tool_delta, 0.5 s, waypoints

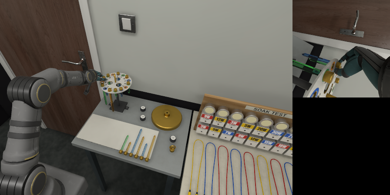R -237 639 828, 60 65 46, -57 -5 82, 9, tips 11 23 104, 13 56 106, 5 34 54. Base. Camera 847, 1 69 72, 100 -1 0

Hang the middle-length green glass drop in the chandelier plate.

R471490471491497515501t501500500i500500500m501501505 B500500500
